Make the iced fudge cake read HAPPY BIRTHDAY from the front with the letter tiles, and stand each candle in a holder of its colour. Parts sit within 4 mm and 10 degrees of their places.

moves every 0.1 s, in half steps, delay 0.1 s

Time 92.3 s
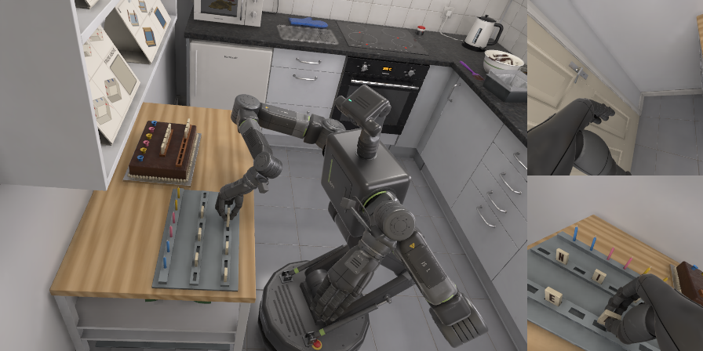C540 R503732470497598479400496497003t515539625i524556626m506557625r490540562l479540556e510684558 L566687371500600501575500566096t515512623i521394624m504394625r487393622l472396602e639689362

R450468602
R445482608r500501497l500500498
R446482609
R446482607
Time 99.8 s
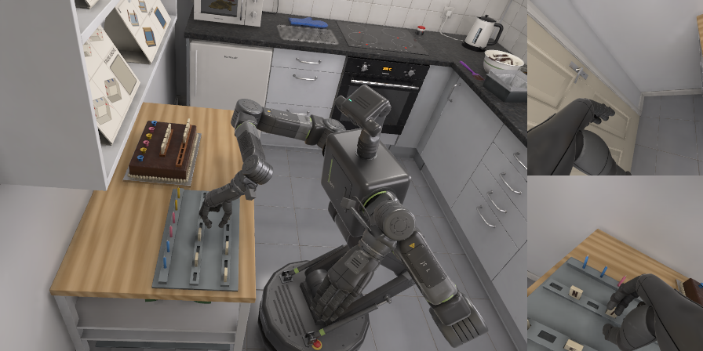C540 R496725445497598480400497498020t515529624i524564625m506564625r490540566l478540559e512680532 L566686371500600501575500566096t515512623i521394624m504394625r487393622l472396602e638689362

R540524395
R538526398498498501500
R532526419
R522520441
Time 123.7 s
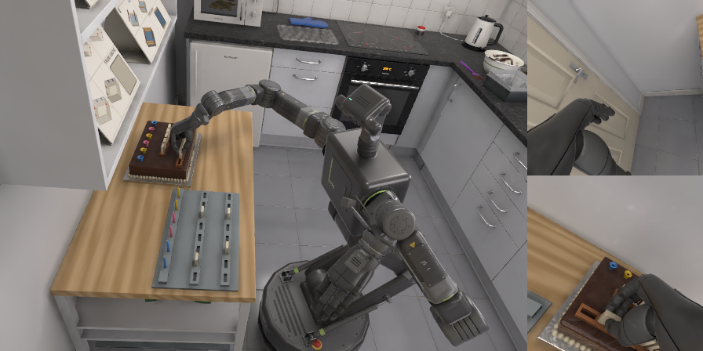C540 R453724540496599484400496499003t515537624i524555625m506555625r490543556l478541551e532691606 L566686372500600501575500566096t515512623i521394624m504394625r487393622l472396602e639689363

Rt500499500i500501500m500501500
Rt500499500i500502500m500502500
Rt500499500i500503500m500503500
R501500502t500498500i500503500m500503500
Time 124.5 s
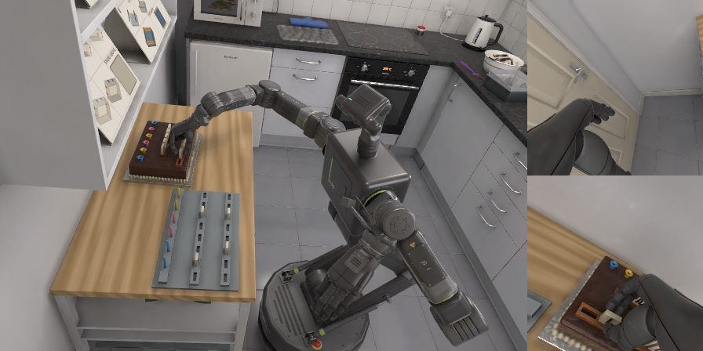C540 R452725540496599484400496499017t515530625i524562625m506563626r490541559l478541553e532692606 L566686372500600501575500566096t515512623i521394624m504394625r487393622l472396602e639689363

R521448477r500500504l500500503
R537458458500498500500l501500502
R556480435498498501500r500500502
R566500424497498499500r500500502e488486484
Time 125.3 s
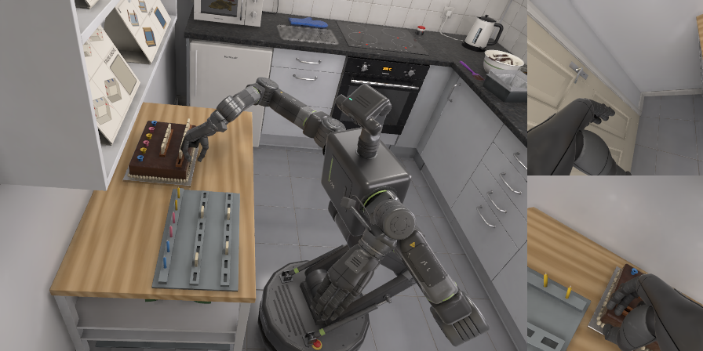C540 R470718520496598482400496498020t515529625i524564625m506564626r490541566l478539559e527687601 L567686372500600501575500566096t515512623i521394624m504394625r487393622l472396602e639689363

R571520418
R571524418497500499500
R571528418
R571530418497498499500
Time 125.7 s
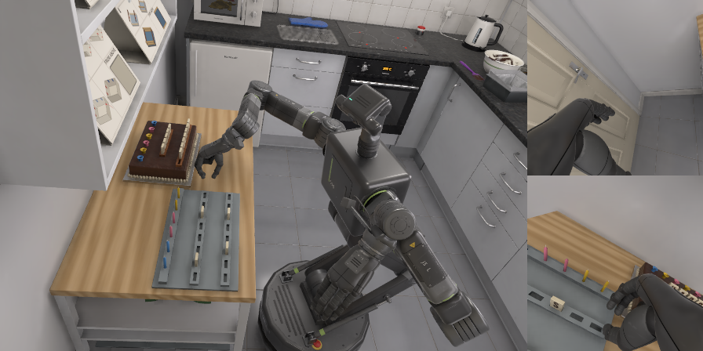C540 R484722503497598481400496498020t515529625i524564625m506564626r490540566l479539559e521687591 L567686371500600501575500566096t515512623i521394624m504394625r487393622l472396602e639689363

R571534421e464500423
R565536426e468500426
R551530442
R537520461499498498500
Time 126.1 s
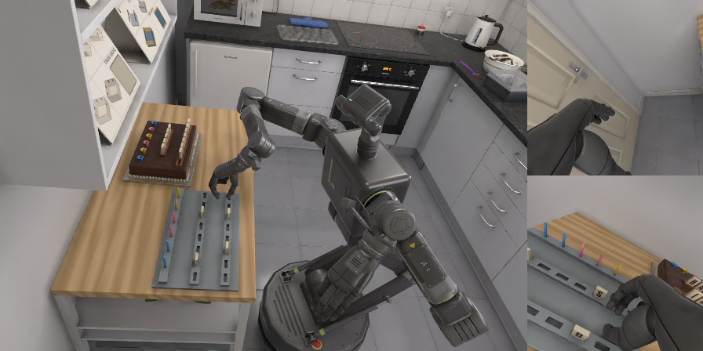C540 R500730485497598480400496497020t515529625i524564625m506564626r490540566l479539559e512687572 L567686371500600501575500566096t515512623i521394624m504394625r487393622l472396602e639689363

R521510480
hold
hold
hold
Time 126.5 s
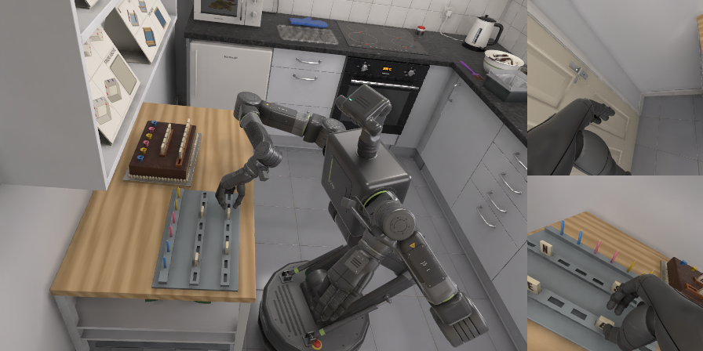C540 R504732480498598479400497496020t515529625i524564625m506564626r490540566l479539559e511688569 L566686371500600501575500566096t515512623i521394624m504394625r487393622l472396602e639689363

hold
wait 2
R500498504
hold
hold
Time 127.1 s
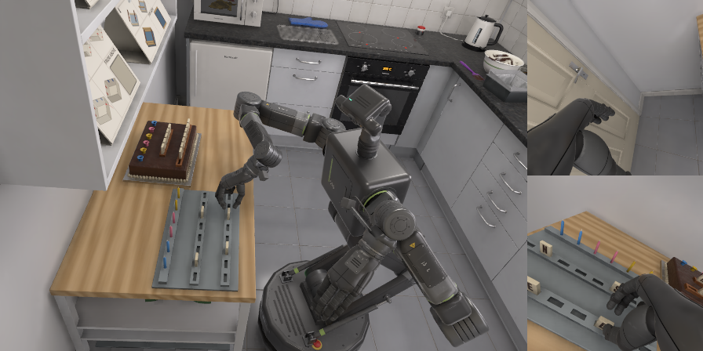C540 R503732481498598479400497496020t515529625i524564625m506564626r490540566l479539559e511688569 L566686371500600501575500566096t515512623i521394624m504394625r487393622l472396602e639689363

R499498503
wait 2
R501514502498502501500
R500530500t500503500i500497500m500497500
R501540502t500506500i500495500m500494500
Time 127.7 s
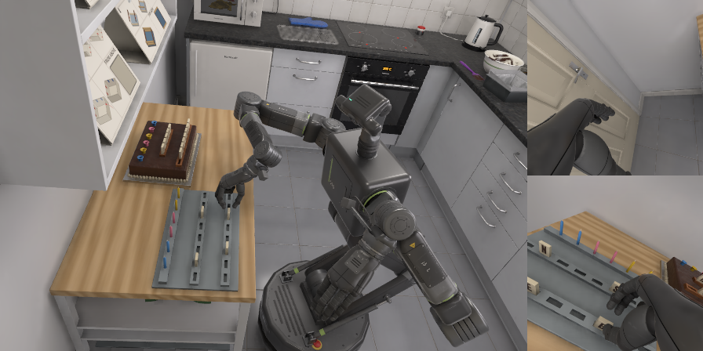C540 R503733481497598479400496496020t515529625i524564625m506564626r490540566l479539559e511688569 L567686371500600501575500566096t515512623i521394624m504394625r487393622l472396602e639689363

R501536502
R501522502t500505500i499495500m501494500
Rt500505500i499495500m501494500
Rt500505500i500495500m500494500
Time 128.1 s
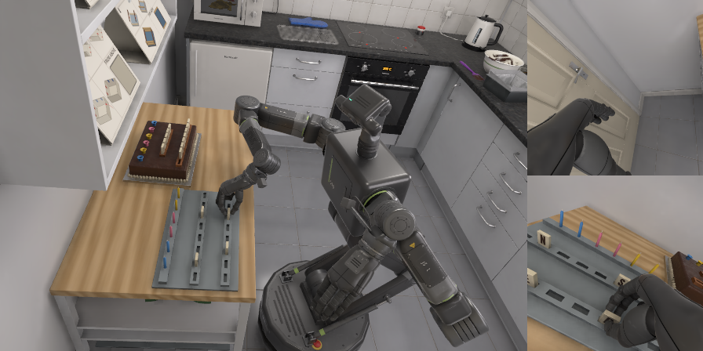C540 R503740481497598479400497497008t515535625i524559625m506558626r490540566l479539559e511692569 L566686371500600501575500566096t515512623i521394624m504394625r487393622l472396602e639689363

Rt500500499i500494500m500499499
Rt501507498i500498499m499497498
R501496502t501513496i499497498m499495497r500500497l500500498
R501476502t502518494i498496497m499492496l501500497
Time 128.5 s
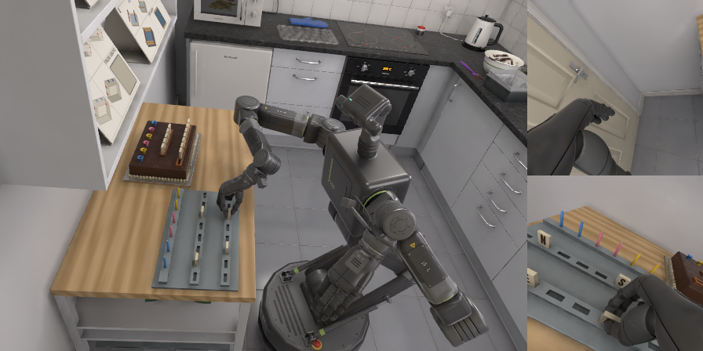C540 R503740481497598479400496497005t515536625i524555626m506555626r490540566l479539559e511692569 L566686371500600501575500566096t515512623i521394624m504394625r487393622l472396602e639689363

R495456508t502516494i498494497r500500497
R472450531i498492497m500491496r500500497l501501497
R445460560500502500500t501514495
R427464579r500500497l500500498
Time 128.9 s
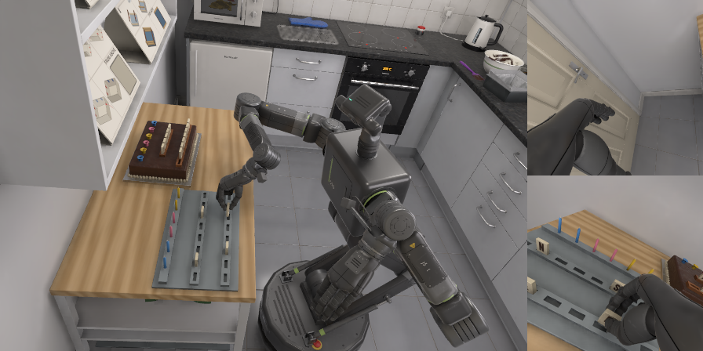C540 R501734482497598479400496497003t515538624i523557625m506555626r490540562l479539556e512689572 L567686371500600501575500566096t515512623i521394624m504394625r487393622l472396602e639689363

R423466584r500501497l500500498
R423464584
R423464581500502500500r500501497l500501498
R423466581
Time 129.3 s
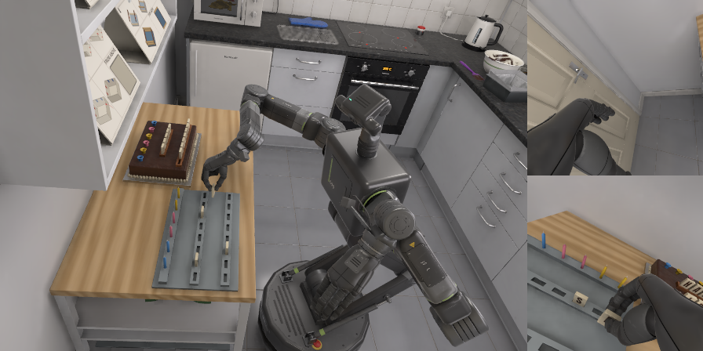C540 R484726500497598479400497498003t515538624i523556625m507555626r490541559l479540553e520688591 L566686372500600501575500566096t515512623i521394624m504394625r487393622l472396602e639689363

R421466582
R423466584r500501499l500501499
R423466584499502503500
R423464581
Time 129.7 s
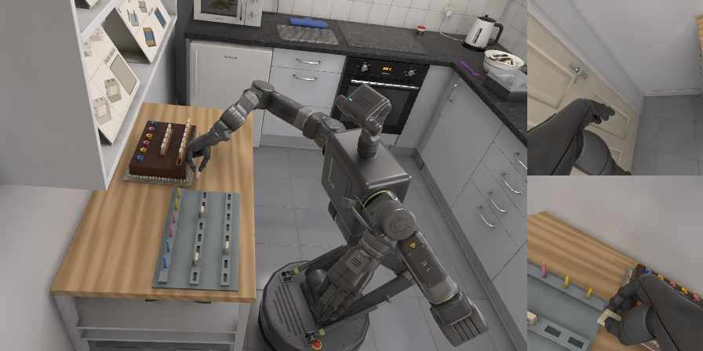C540 R470720514497598479400497498003t515538624i523556625m507555626r490541557l478541552e525688598 L567686371500600501575500566096t515512623i521394624m504394625r487393622l472396602e639689363

R426466577r500501499e515488517
R440472563500502500500e506490506
R457480548e505492504
R478490525
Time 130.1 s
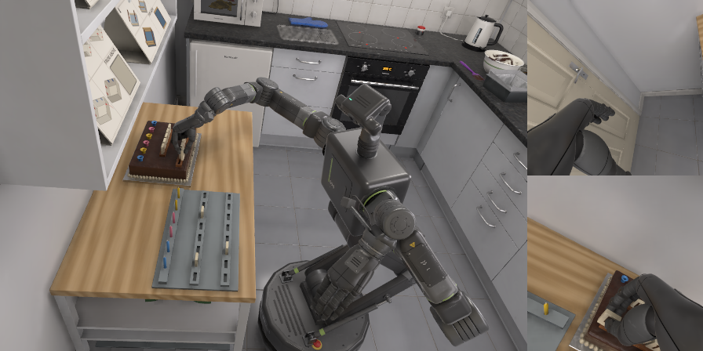C540 R454713530497598478400497500003t515538624i523556625m507555626r490543556l478542551e528687602 L566686372500600501575500566096t515512623i521394624m504394625r487393622l472396602e639689363

R494494509
hold
hold
hold
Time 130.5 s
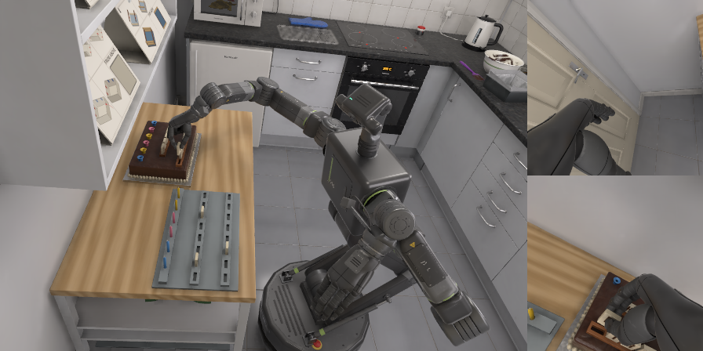C540 R452713532496598479400496500003t515538624i523556625m507555626r490543556l478542551e528686602 L566686372500600501575500566096t515512623i521394624m504394625r487393622l472396602e639689363

hold
R502498499
hold
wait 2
R503512501501494502500
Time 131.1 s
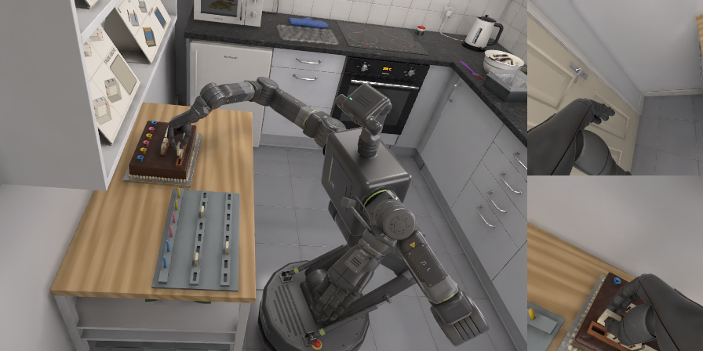C540 R453713532496598479400496500003t515538624i523556625m507555626r490543556l478542551e528686602 L566686372500600501575500566096t515512623i521394624m504394625r487393622l472396602e639689363

R504528502503490505500
R502544503
R502548503501496502500
R501542502
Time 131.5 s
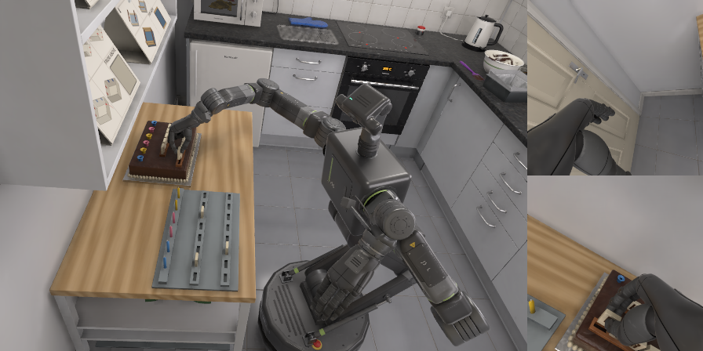C540 R453720532495598480400494495003t515538624i523556625m507555626r490543556l478542551e529689603 L566686372500600501575500566096t515512623i521394624m504394625r487393622l472396602e639689363

R501530502
R502514499
hold
hold
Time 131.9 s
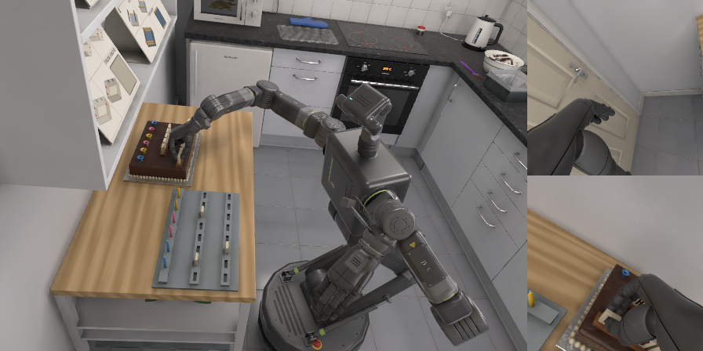C540 R453725532495598480400494495003t515538624i523556625m507555626r490543556l478542551e529691604 L566686372500600501575500566096t515512623i521394624m504394625r487393622l472396602e639689363

hold
R501500502t500507498i500497499m499496498
R501502502t501500500i500500501m500499500
Rt500499500i500501500m500501500
Rt500499500i500501500m500502500
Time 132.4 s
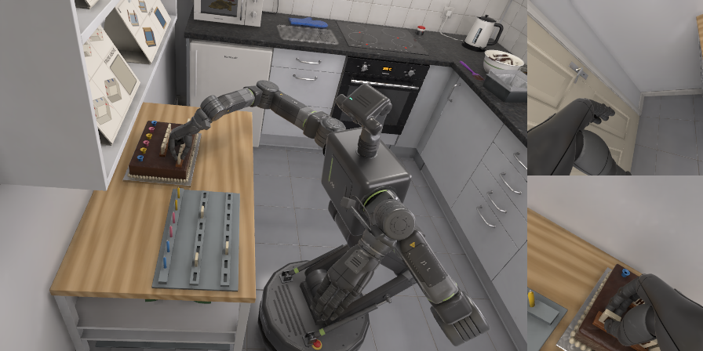C540 R453725532495598480400494495006t515536625i524557626m507556626r490543556l478542551e529691604 L566686372500600501575500566096t515512623i521394624m504394625r487393622l472396602e639689363

Rt500499499i500502499m500502499
Rt500498500i500503500m500503500
Rt500494500i500507500m500508500r500500503l501498502
R501496502i500505500m500507500r500499504l501497503
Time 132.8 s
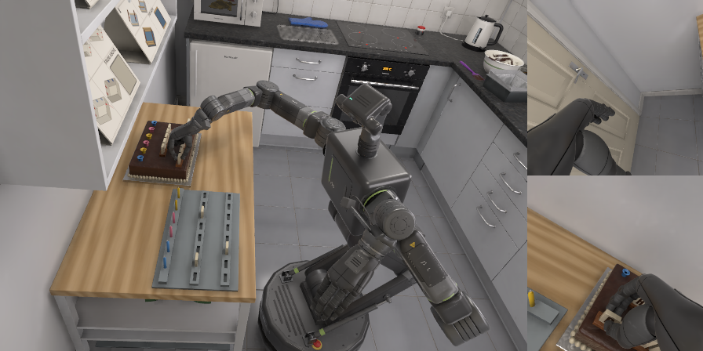C540 R453725532495598480400494495010t515534624i524560625m507559626r490543556l478542551e529691604 L566686372500600501575500566096t515512623i521394624m504394625r487393622l472396602e639689363

R501478502r500498507l500498505
R501458494m500501500
R503450463r500500504l501500503
R507458428r500500502l501500502
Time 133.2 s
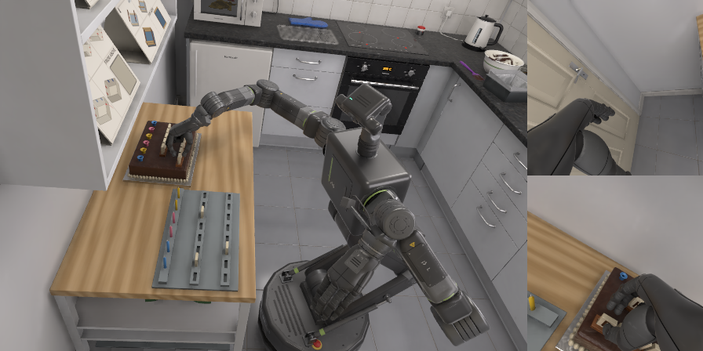C540 R453719530495598480400494495020t515529624i524564625m507565626r490541563l478539557e528689602 L566686372500600501575500566096t515512623i521394624m504394625r487393622l472396602e639689363

R508464403r500500502
R508470399l500500502
R506476416r500499501
R505482440
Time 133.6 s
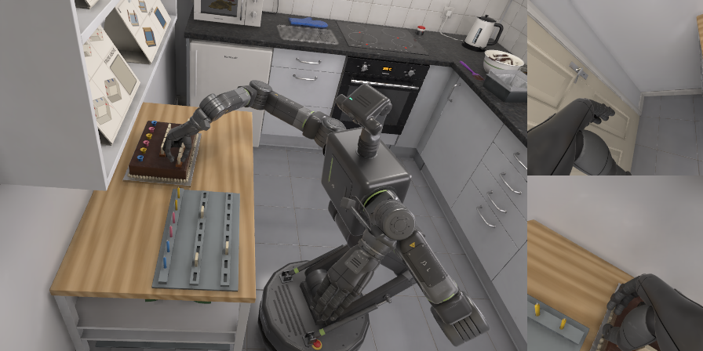C540 R454713510495598480400494495020t515529625i524564625m507565626r490540565l479539559e520685589 L566686371500600501575500566096t515512623i521394624m504394625r487393622l472396602e639689363

R502492473
R502496492
hold
hold
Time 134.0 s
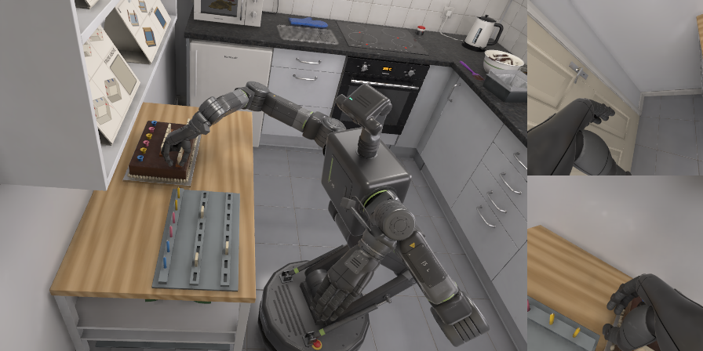C540 R455712506495598480400494495020t515529625i524564625m507565626r490540566l479539559e518685586 L566686371500600501575500566096t515512623i521394624m504394625r487393622l472396602e639689363

R502498503
hold
hold
R502498503
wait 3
Rt500499500i500503501m500499499
Rt499490502i499513503m499492494
Rt499476502i497527502m498481477
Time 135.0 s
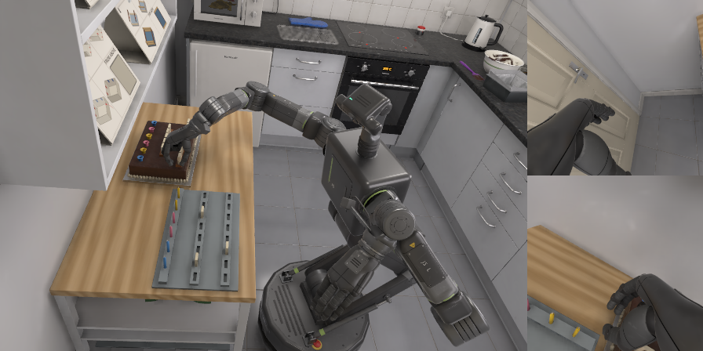C540 R455712507495598480400494495021t515529625i524566626m507564625r490540566l479539559e518685586 L566686371500600501575500566096t515512623i521394624m504394625r487393622l472396602e639689363

Rt500466499i494533498m499481461
Rt501469497i495527496m500490460
Ri496515496m501500477
Ri497506498m501500490
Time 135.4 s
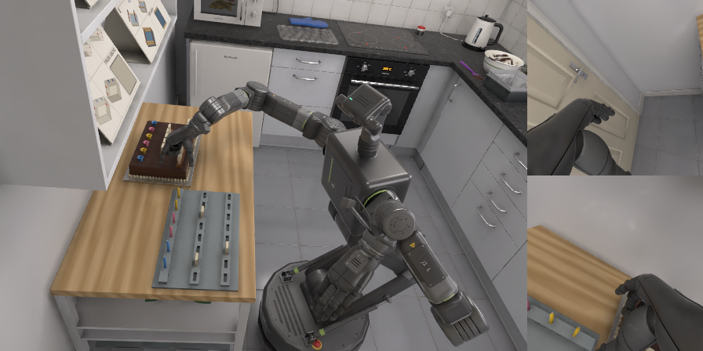C540 R455712507495598480400494495065t515493624i518603625m505543581r490540566l479539559e518685586 L566686371500600501575500566096t515512623i521394624m504394625r487393622l472396602e639689363

Rm501499496
Rm500499497
R502500492t500510501i499494501
R504502469t500515501i500489501e490490476
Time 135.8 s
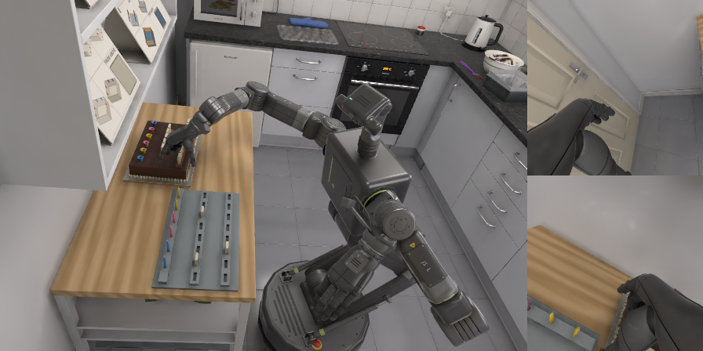C540 R455712506495598480400494495068t515490623i515604624m506543574r490540566l479539559e518685586 L566686372500600501575500566096t515512623i521394624m504394625r487393622l472396602e639689363

R505508440498500501500t500515501i500488501
R508510410499502503500t500513500i500488500
R509514393499502503500t500514500i500487500
R509514386t500514500i500488500
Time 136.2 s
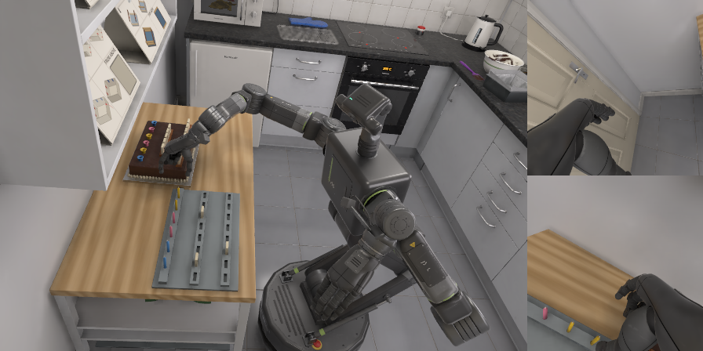C540 R456715490494598480400493496040t515510624i515586625m506543574r490540566l479539559e513683574 L566686371500600501575500566096t515512623i521394624m504394625r487393622l472396602e639689363

R509514386499500503500t500512500i500488500
R509516386498500504500t500510500i500488500
R509518390498502504500t500508500i500488500
R508522389t500508500i500489500
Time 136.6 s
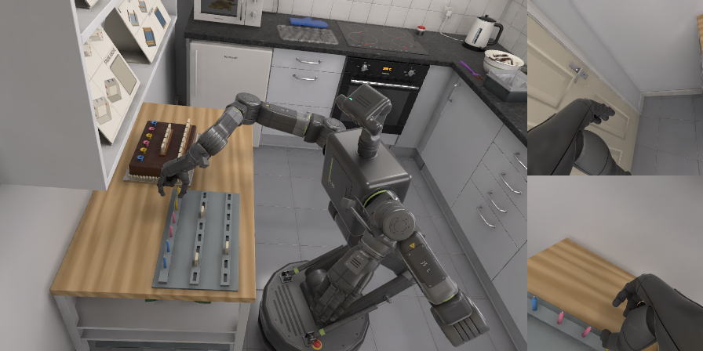C540 R457718467493598479400492496019t515523624i515571625m506543574r490540566l479539559e510684554 L566687371500600501575500566096t515512623i521394624m504394625r487393622l472396602e639689363

R509524390499502503500t500501499i500497499
R509528390t500499500i500499500
R510530402498500504500t499500500
R506526426t500505499i500494499m500500499
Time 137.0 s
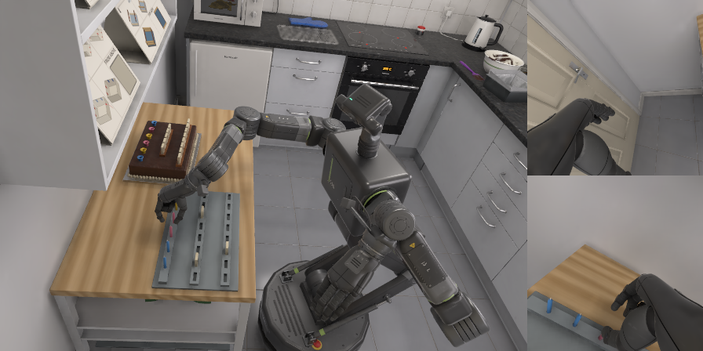C540 R459724445492597479400491497015t515525624i516567625m506543574r490540566l479539559e511686532 L566687371500600501575500566096t515512623i521394624m504394625r487393622l472396602e639689363

R505518452499500503500t500501500i499499500m501500500
R502506480t500501500i499500500
Rt500505499i500496499m500500499r500501499l500500499
R500496504t500502500i500499500m499500500r500500501l500500501
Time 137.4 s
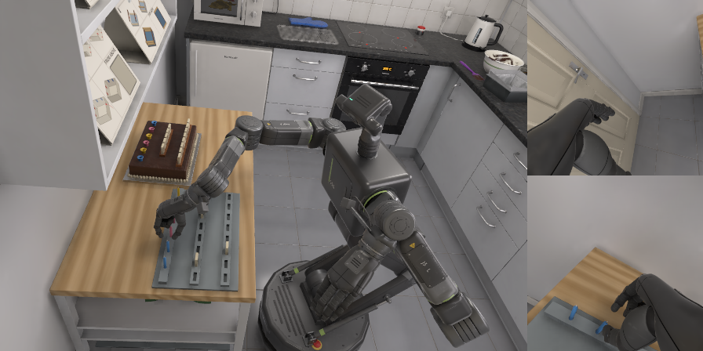C540 R459727438491597479401490497010t515529624i515564625m507543574r490540565l479539559e513687526 L566686371500600501575500566096t515512623i521394624m504394625r487393622l472396602e639689363

Rt501503499i501496499r499500500l500501500
R501500502t500499501i500502501m500500501r500500501l500500501
R501514502t500502500i500498500l501500500
R503530501t499498501i499501501
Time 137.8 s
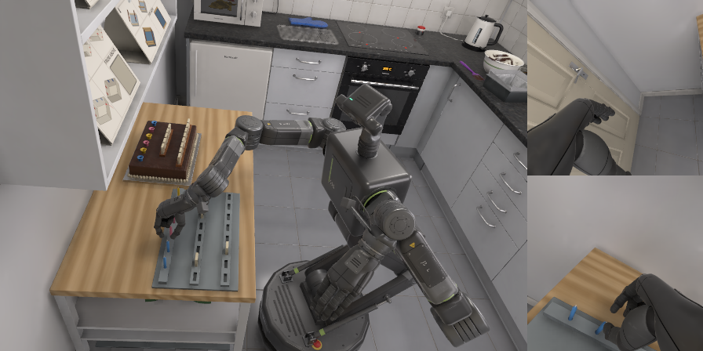C540 R459728438490597479401490497008t515531624i516563625m506543574r490540566l479539560e513688526 L566686371500600501575500566096t515512623i521394624m504394625r487393622l472396602e639689363

R503540501t500503500i500496500
R501538502i500496500
R502526503t500504500i501495500
Rt500503500i501495500
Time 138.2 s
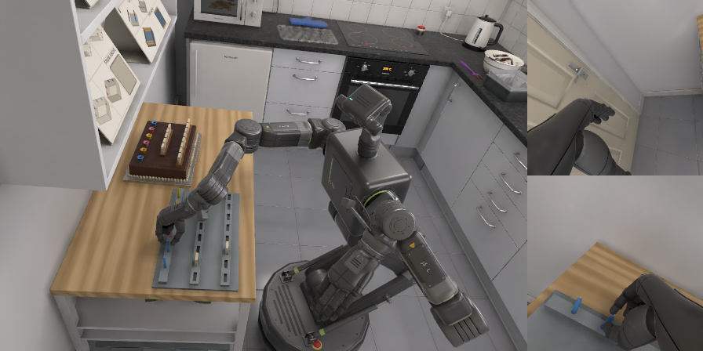C540 R460735438491597479401490497003t515533624i516559625m506543574r490540566l479539560e513691526 L566687371500600501575500566096t515512623i521394624m504394625r487393622l472396602e639689363

R502498503t500503500i501495500
Rt500503500i500495500
Rt500499500i500497500
Rt500503499i500496498m500500499r500500499
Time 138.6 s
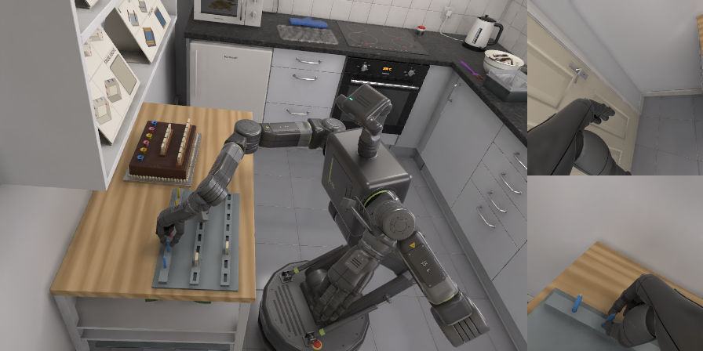C540 R460736438490597479401490497000t515535624i516555626m506543574r490540566l479539560e513691526 L566686371500600501575500566096t515512623i521394624m504394625r487393622l472396602e639689363

Rt501508497i502492496m500500497r500500497l500500498
Rt501512496i502491496l500500497
Rm500500497r500500497
R501494502m500500497r500500497l501500497
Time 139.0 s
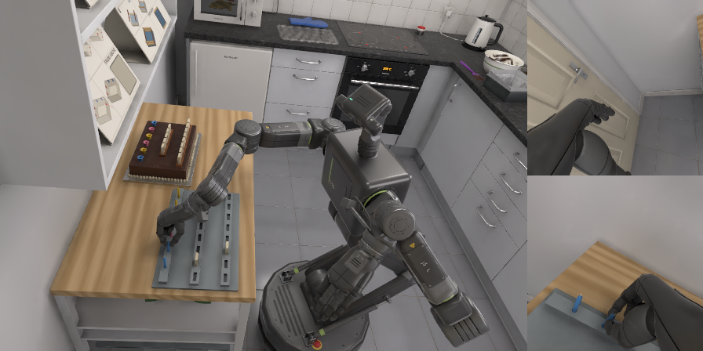C540 R460736438491597479401490497000t515536624i517554625m506543571r491540563l479539557e513691526 L566686371500600501575500566096t515512623i521394624m504394625r487393622l472396602e639689363

R501490502m500500497
R501484502m500500497r499500497l500500498
R502480503m500500497r499500497l500500498
R502472503
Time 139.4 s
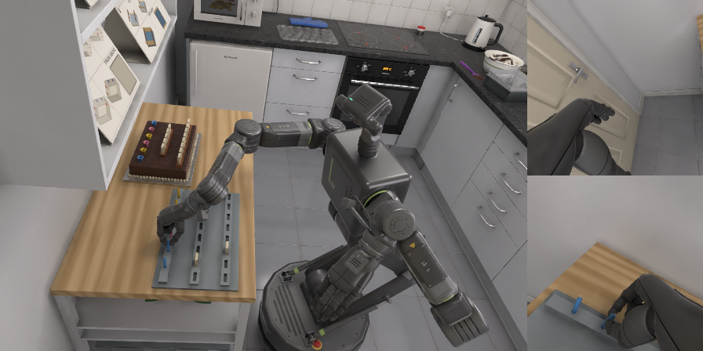C540 R460733438491597479401490497000t515536623i517554625m506544567r490540560l479539554e513690526 L566686371500600501575500566096t515512623i521394624m504394625r487393622l472396602e639689363

R502458503m500500497r500501497l500501498
R500442504
R497428511
R495432529500502500500m500501498r500501499l500501499
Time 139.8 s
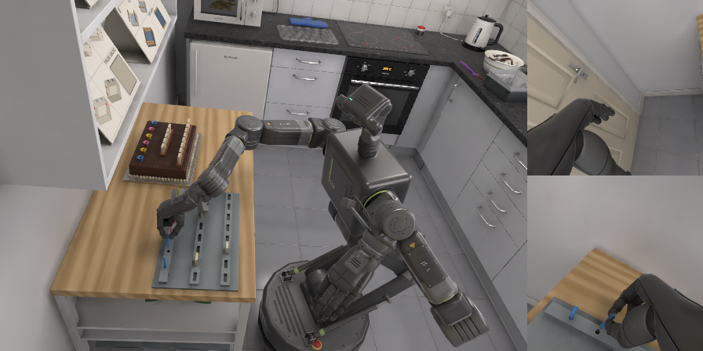C540 R460725438490597479401490497000t515536623i517554625m506544565r490541557l479540552e513687526 L566686371500600501575500566096t515512623i521394624m504394625r487393622l472396602e639689363

R487446555500504500500
R480470581500506500500
R473486600499508498500r500502499l500501499
R470494611499508498500
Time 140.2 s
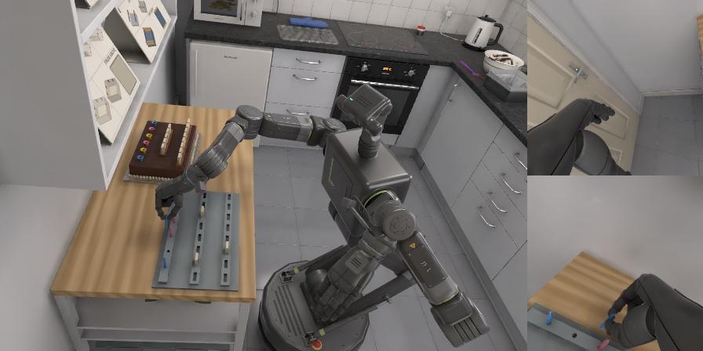C540 R456716450490597479401489500000t515536623i517554625m506545563r490541556l478541551e512682533 L566686371500600501575500566096t515512623i521394624m504394625r487393622l472396602e639689363

R469496613500508500500
R469496613500508500500
R471496612500508500500
R472496614499508498500
